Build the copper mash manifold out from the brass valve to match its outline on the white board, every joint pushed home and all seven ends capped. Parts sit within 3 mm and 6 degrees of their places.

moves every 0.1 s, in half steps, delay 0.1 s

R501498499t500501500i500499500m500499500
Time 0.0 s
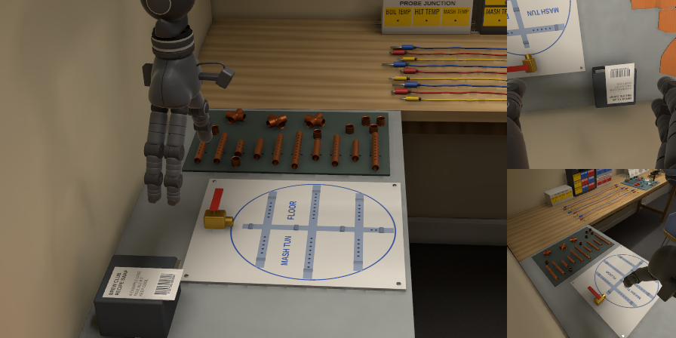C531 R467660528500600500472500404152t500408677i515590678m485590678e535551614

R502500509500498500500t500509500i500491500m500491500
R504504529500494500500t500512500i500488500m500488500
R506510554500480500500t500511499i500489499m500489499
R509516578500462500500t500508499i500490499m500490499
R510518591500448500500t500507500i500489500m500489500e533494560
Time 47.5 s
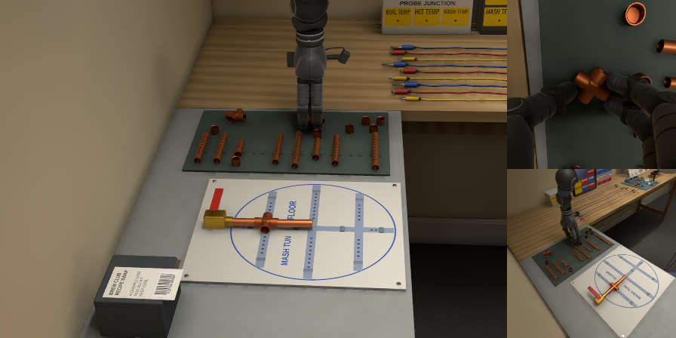C531 R522718670500600501492500400032t500472677i515527678m485525678e626596665

Rt500501500i500501500m500495500
Rm500495500
Rt500506498i500496499m500497499
Rt500515495i500488497m500491497
Rt500524491i500482494m500485494
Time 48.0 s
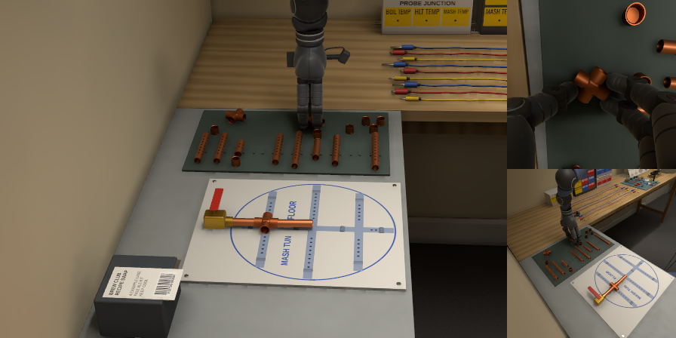C531 R522718670500600500492500400028t500474677i515525678m485522678e626596665

Rt500524490i500482494m500483493
Rt500523491i500482494m500482494
hold
Ri500482494m500483494
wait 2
R499488497
R500476496
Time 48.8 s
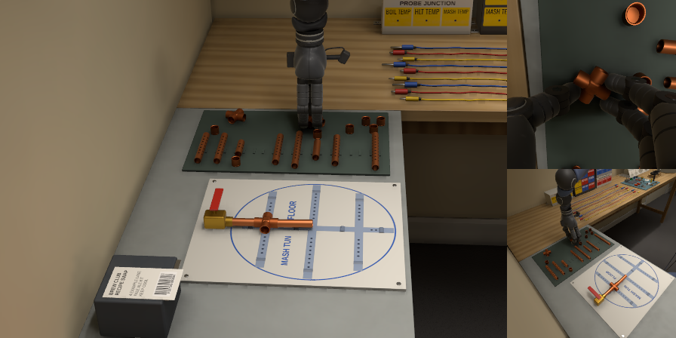C531 R522718670500600500492500400025t500476676i515525678m485522678e626596665

R499460486e501480494
R501450469500498500500e502474492
R501456432500494500500e499476490
R501472395500488500500e491484491
R500486372500484500500e482488488
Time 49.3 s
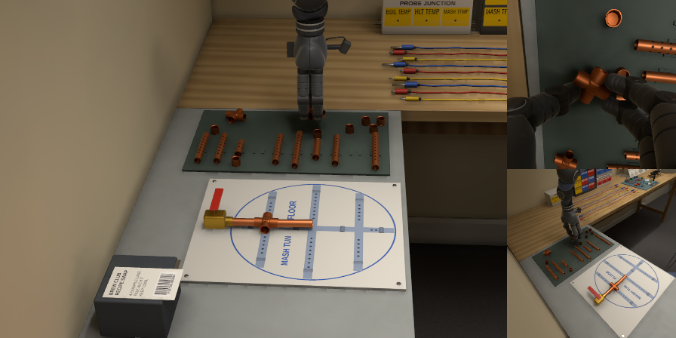C531 R522709660499600500495500400025t500476676i515525678m485522678e627589663

R501494366500482500500e475492486
R503498362498480499500e468494483
R502498364498480499500e463494480
R500498363498480499500e458494477
R500498363498480499500e453496474
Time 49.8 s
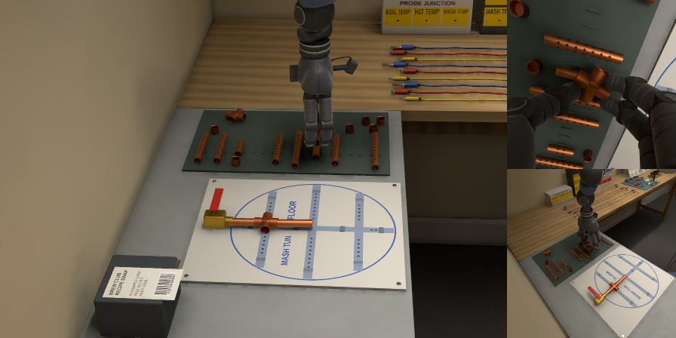C531 R522708626499600501511501401025t500476676i515525678m485522678e619585658

R500498363498480499500e450496470
R502500364498480499500e444496465
R500500363498482499500
R502500364498482499500
R503506367498482499500e437502456
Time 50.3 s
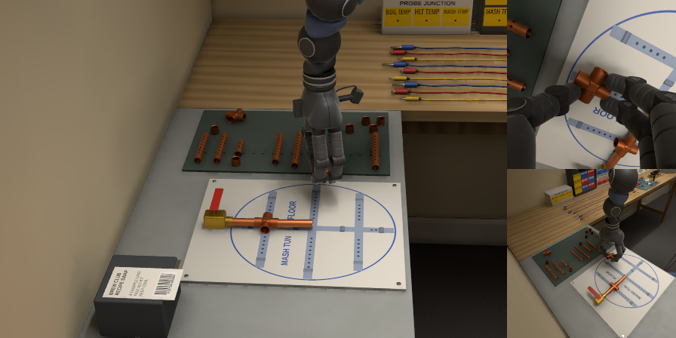C531 R522709591500600501528501404025t500476676i515525678m485522678e604583648

R501512377500484500500
R500522409499490502500
R500532445497494501500
R501530478
R502522492
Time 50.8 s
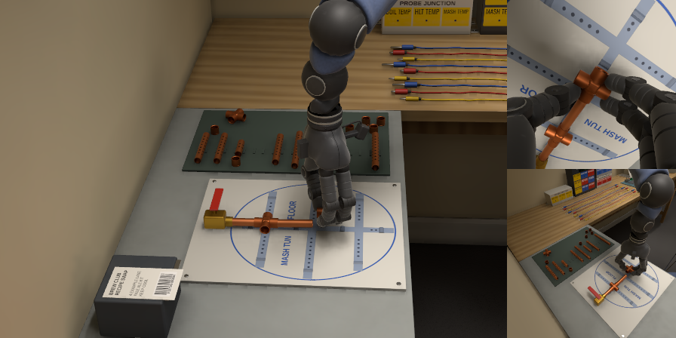C531 R523716567500600500538500408025t500476676i515525678m485522678e592587640

R501510498
hold
hold
hold
hold
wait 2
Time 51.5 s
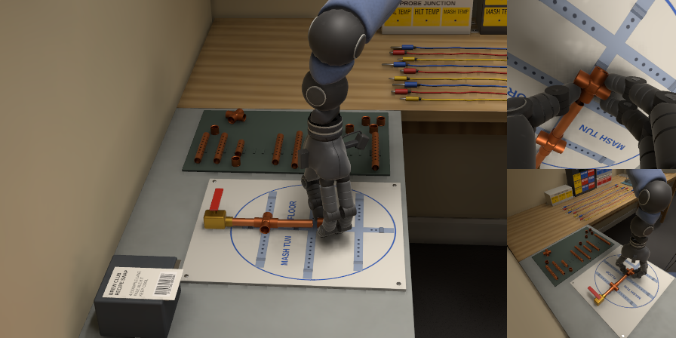C531 R523717567499600500538500408025t500476676i515525678m485522678e592588641

hold
R498498499
R495500502503502499500
R491504500
R490502497t500521492i500481494m500482493
R492500498500502500500
R493498501
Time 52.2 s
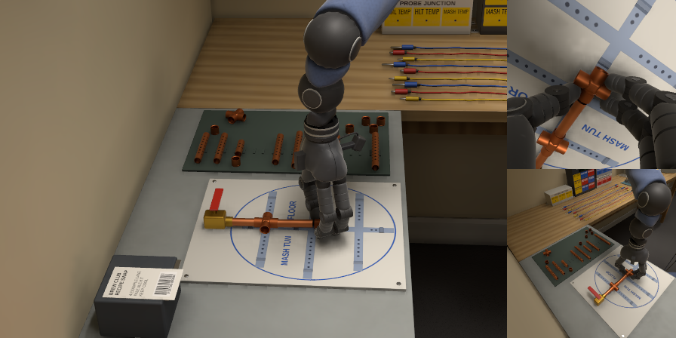C531 R521718568500600501537501407025t500476676i515525678m485522678e590589639

R493498501
R491498500
R488498500
R488498500
R488498500e496498495
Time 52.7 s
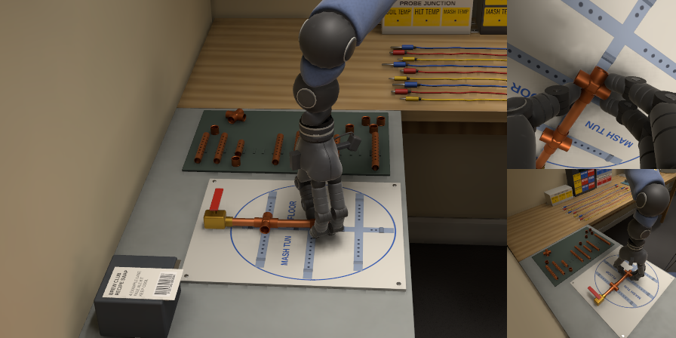C531 R519718568500600500537500407025t500476676i515525678m485522678e589589639

R487498502
R487498502
R487498502
R487498502
R486498501
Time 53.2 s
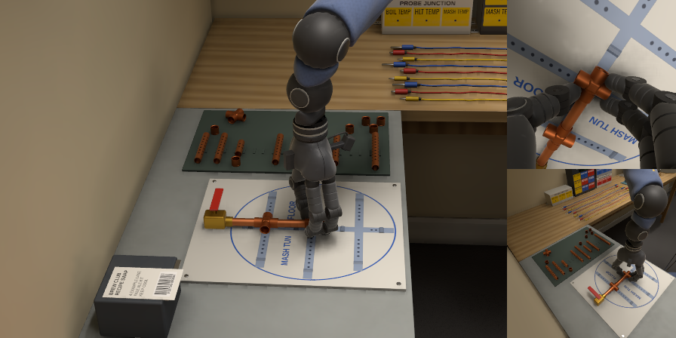C531 R516718569500600500537500407025t500476676i515525678m485522678e588589638

R484498500
R483498502
R480498503t500519493i500479493m500481493
R480498503
R481498501t500521492i500480494m500482494
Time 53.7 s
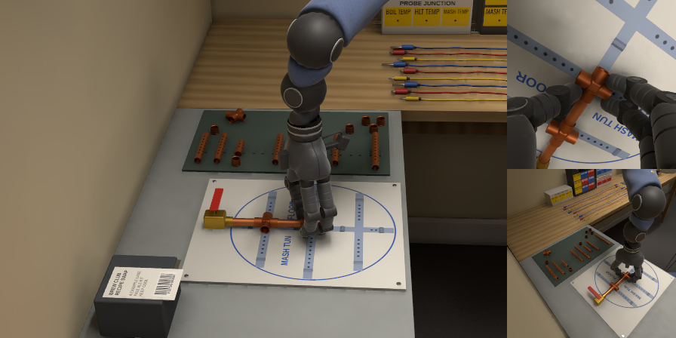C531 R514718569501600500537500407025t500477676i515527678m485523678e587589637

R501498498500500500500
R502498496501500503500
hold
R499498497
hold
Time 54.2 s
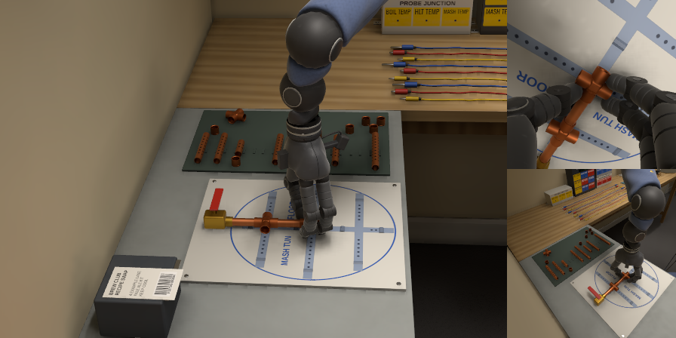C531 R515718569501600500537500407025t500478676i515526678m485523678e588589637

hold
Rt500514494i500486496m500487496
R498496499t500504499i500496499m500496499
R498494499t500499500i500501500m500501500
R498492499t500498500i500502500m500502500
R499486497t500497500i500503500m500502500
R500478500t500495500i500503500m500503500
R502464513502496501500t500494500i500503499m500505499
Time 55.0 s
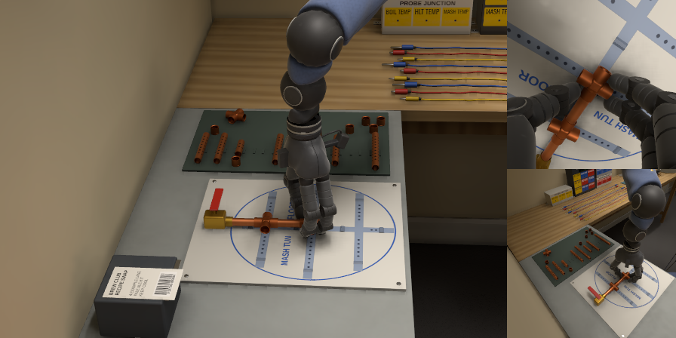C531 R514716569500600500537500407032t500474676i515531679m485527679e589588637

R506456531502490501500t500495500i500502499m500504499
R510462565500474500500i500499499e547470526
R513476596500456500500i500498500m500501500
R513488617500444500500t500499500m500499500
R516496621500440500500
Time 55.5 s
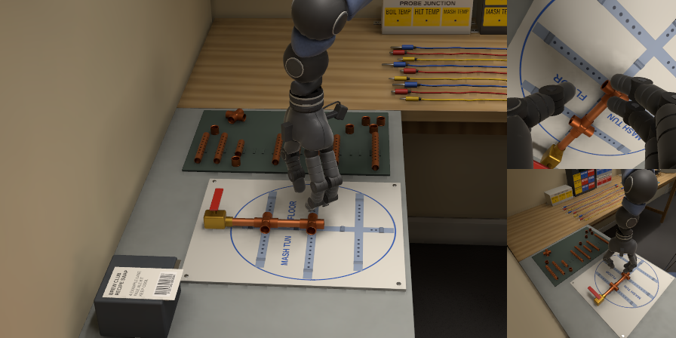C531 R516708586499600501558501418040t500469676i515531678m485531678e601581645

R517498622500440500500e563490539
R517498622500440500500e560486533
R516498621502440501500e555490528
R515500618502440501500
R514498611502446501500e548522538
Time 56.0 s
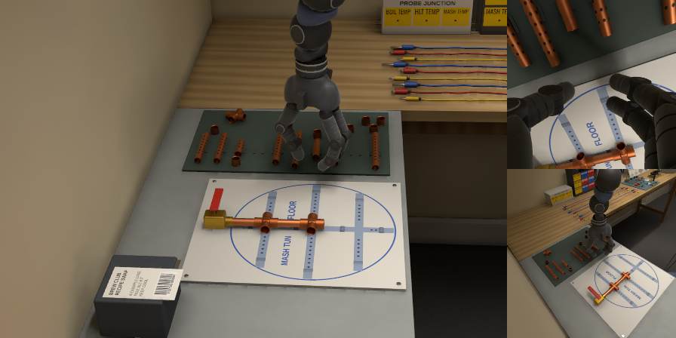C531 R521709621500600499594500465040t500468676i515531678m485530678e617578653

R514498599502454501500e541528537
R512500577502468501500e529516523
R507498550502484501500
R504496523
hold
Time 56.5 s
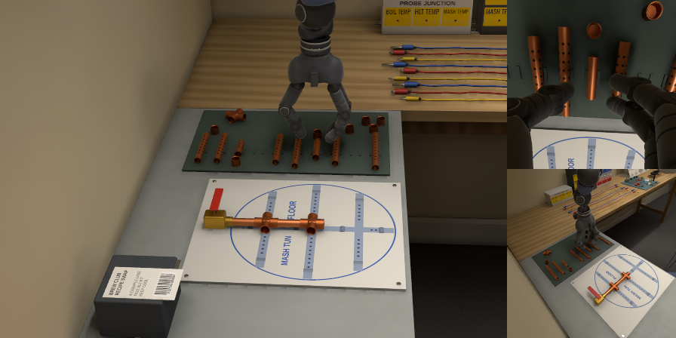C531 R523709639499600499599501489040t500468676i515531678m485530678e624581659

hold
hold
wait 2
R500496496
hold
hold
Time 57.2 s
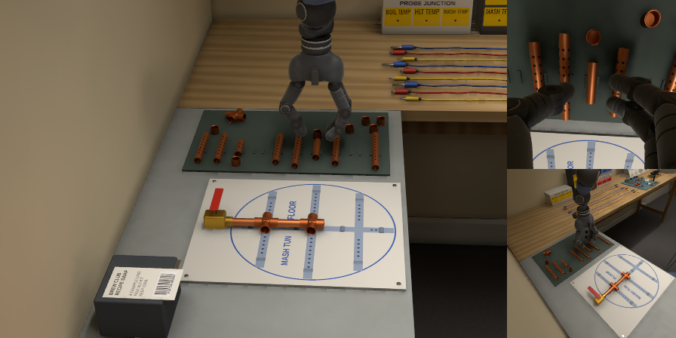C531 R523709639499600500599501488040t500468676i515531678m485530678e624581659

hold
R499500497t500508500i500492500m500492500
R499504497t500502500i500498500m500499500
R499506497t500509497i500493498m500493498e494518506
R501506498t500505500i500495500m500495500e497526510
R501506498501500498500t500503501m500496501e498530512
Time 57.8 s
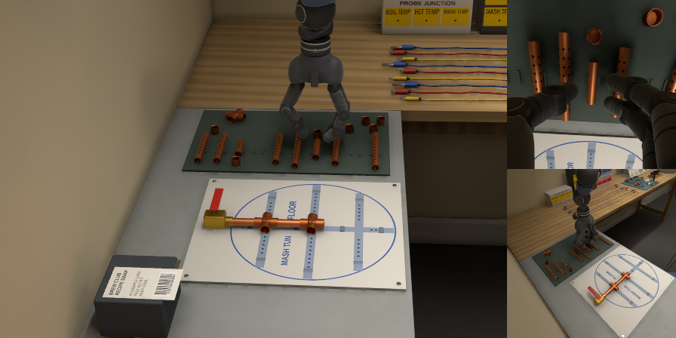C531 R523711639499600500599501488025t500476675i515524677m485524677e624583660

R501510498t500501502i500497501m500498501e496532511
R499520497t500501500i500499500m500499500
R501528498t500511496i500492497m500492497
R501524498t500502500i500498500m500497500
R502516496t500505499i500496499m500496499
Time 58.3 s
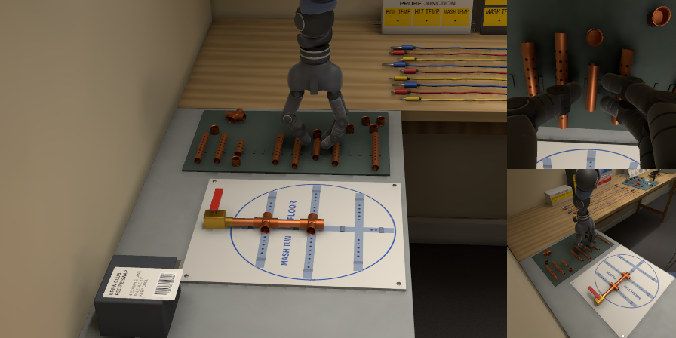C531 R523716639500600500599500488012t500483675i515518677m485518677e623589661

R502506496t500496502i500502501m500502501
hold
Ri500502501m500502501
Rm500501501
Rt500504500i500497500m500497500
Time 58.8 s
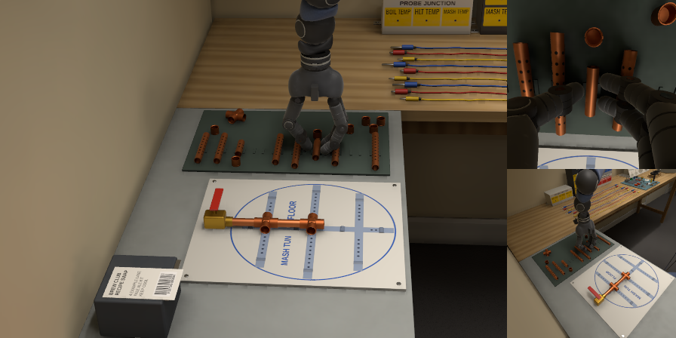C531 R523717639500600500599500488018t500479676i515520678m485520678e623590662

Rt500505500i500496500m500496500
Ri500495500m500495500
Rt500505500i500496500m500496500
Rt500502500i500495500m500495500
R499498497i500499500m500499500
Rt500501499
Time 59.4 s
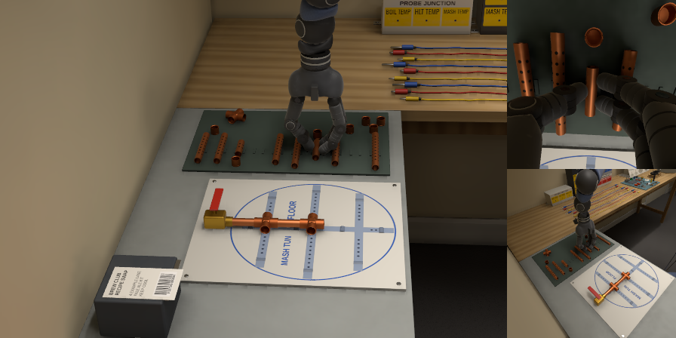C531 R523717639500600500599500488009t500484677i515515678m485516678e623590662

hold
hold
R500498488i500499499m500499499
R497498476
R495498459
R495498447
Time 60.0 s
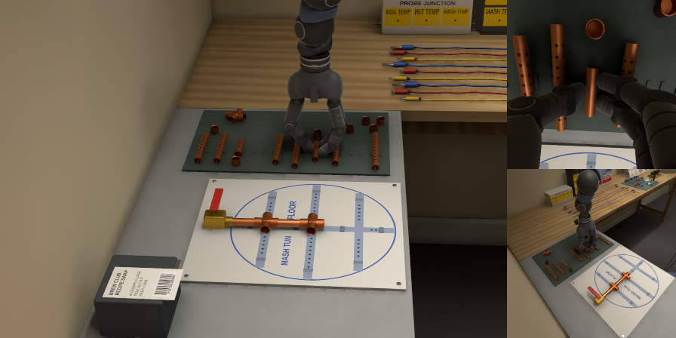C531 R522718634500600500599500488009t500484677i515515678m485515678e621590661

R495496451
R495496463500504500500
R496498477500520500500
R498498487500538500500e493512501
R497498489500556500500e494516503
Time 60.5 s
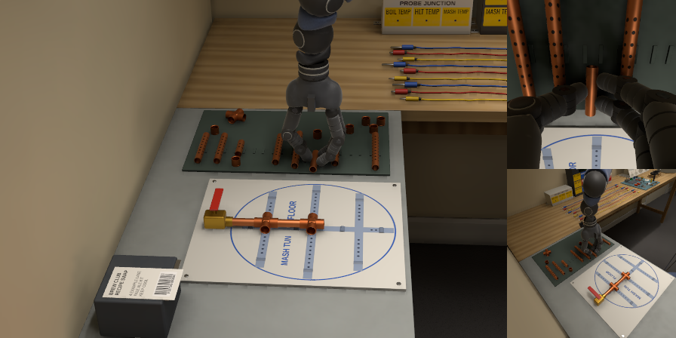C531 R521717627500600500595500470009t500484676i515515678m485515678e618591660

R495498484500566500500e493522505
R496498482500572500500e493524505
R497498480500574500500
R499498481500574500500
R502498480500574500500
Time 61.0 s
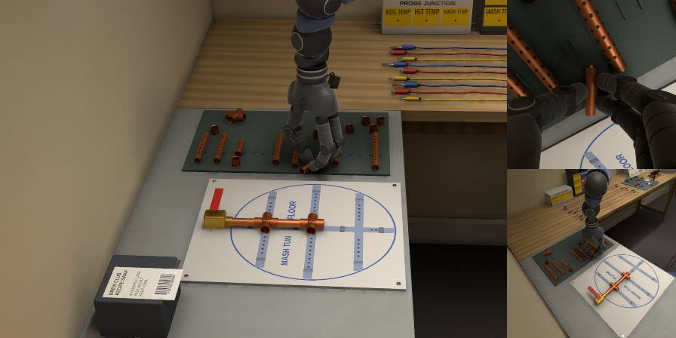C531 R520717623500600500563500422009t500484676i515515678m485515678e617596661

R505498482500574500500e497522505
R507498483500572500500e498512504
R510498485500570500500e500486496
R513498489498566499500e502488496
R513498493498550499500
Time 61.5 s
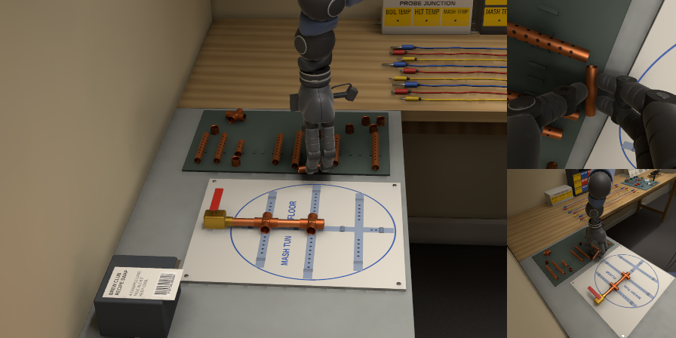C531 R522717620500600500504500400009t500484676i515515678m485515678e617595661

R507498495500532500500
R504498497500516500500
hold
hold
hold
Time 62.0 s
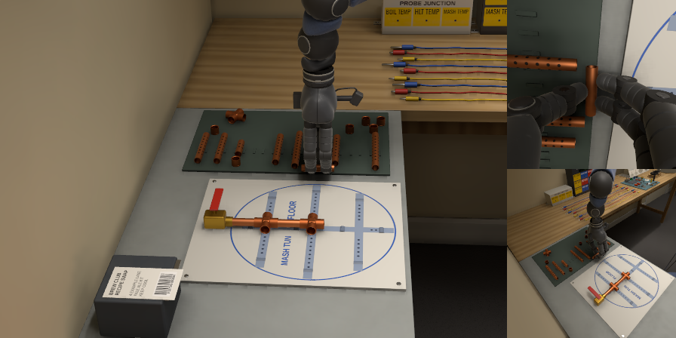C531 R523717619500600500489500401009t500484676i515515678m485516678e618597662

R500500496507498499500
R501500494515498497500t500501500m500500501
R500500491523496496500t500498500i500502500m500502500e455462461
R500502491526496498500t500497500i500503500m500503500e447446448
R500502491522496498500t500497500i500503500e454458454
